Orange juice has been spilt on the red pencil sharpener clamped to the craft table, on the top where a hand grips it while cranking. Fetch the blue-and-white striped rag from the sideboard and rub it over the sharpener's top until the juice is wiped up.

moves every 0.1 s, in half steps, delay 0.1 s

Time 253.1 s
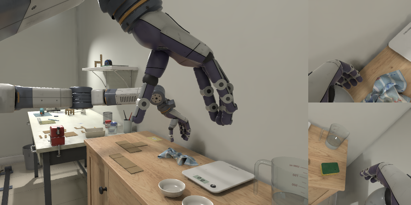C507 R512515326500600500599500515096t515488623i521606624m504606625r487607622l472604602e454509259 L530565480500600500408500460057t515489624i521417625m504417625r488417622l472414609e424524477

L432432471t500507500i500494500m500493500r500493500l500494499
L426438470i500496500e447474545
L434450471t500504500i500496500m500496500r500496500l500497499e451478535
L449464478e465482524
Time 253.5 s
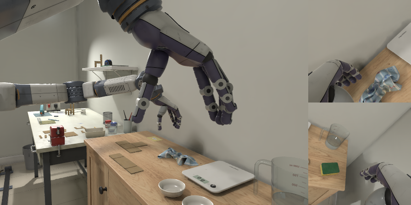C507 R512514326500600500599500515096t515488623i521606624m504606625r487607622l472604602e454508259 L516552475501600501408501460070t515496624i521411625m504410625r487410622l472408608e414519486

L470482486
L489492494
hold
L500500500
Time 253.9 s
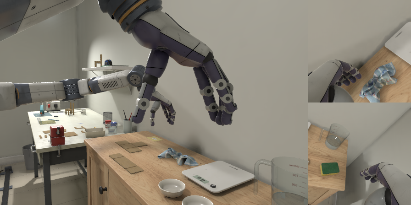C507 R512514326500600500599500515096t515488623i521606624m504606625r487607622l472604602e454509260 L512549473500600500408500460073t514497624i521410625m504409625r487409622l472408608e411518487

hold
hold
hold
hold
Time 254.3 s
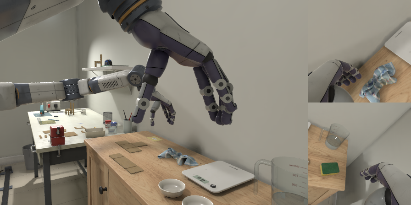C507 R512514326500600500599500515096t515488623i521606624m504606625r487607622l472604602e454509260 L512549473500600500408500460073t514497624i521410625m504409625r487409622l472408608e411518487

hold
hold
hold
hold
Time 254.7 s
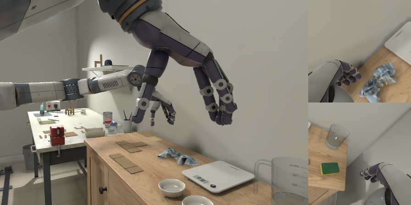C507 R512514326500600500599500515096t515488623i521606624m504606625r487607622l472604602e454509260 L512549473500600500408500460073t514497624i521410625m504409625r487409622l472408608e411518487

hold
hold
hold
hold
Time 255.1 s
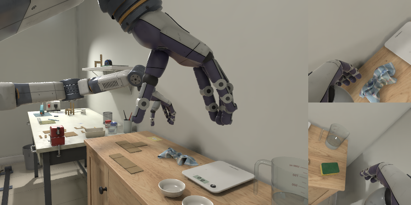C507 R512514326500600500599500515096t515488623i521606624m504606625r487607622l472604602e454509260 L512549473500600500408500460073t514497624i521410625m504409625r487409622l472408608e411518487

hold
hold
hold
hold
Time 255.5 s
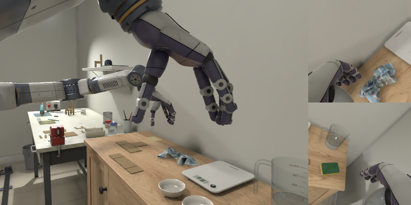C507 R512514326500600500599500515096t515488623i521606624m504606625r487607622l472604602e454509260 L512549473500600500408500460073t514497624i521410625m504409625r487409622l472408608e411518487

done
